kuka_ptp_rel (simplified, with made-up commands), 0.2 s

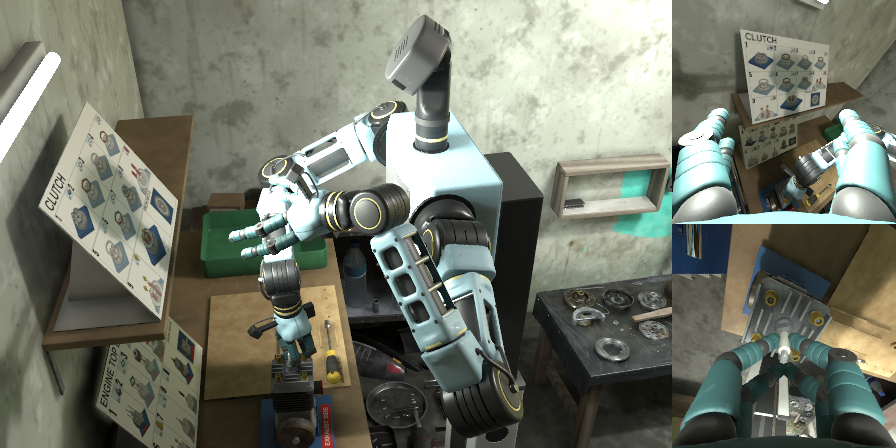R joints 67 8 -94 94 71 -87 159, 338 48 236, -9 -4 -99, 32 -95 0, 5, tips 18 -10 131, 19 11 131, -19 5 130, -19 -6 130. L joints 12 70 40 143 -80 69 -58, 384 204 695, 74 -59 -32, -54 -81 23, 112, tips 19 66 131, 19 -66 131, -19 -66 131, -19 66 131. Torso joints 921. Base. Camera 399 1167 1305, -11 -83 -55, -99 16 -3

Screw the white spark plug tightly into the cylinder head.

R: PTP_REL {A1 -0.04, A2 -0.07, A3 -0.02, A4 0.05, A5 -0.05, A6 -0.01, A7 0.12}
R: GRIP(0.0)
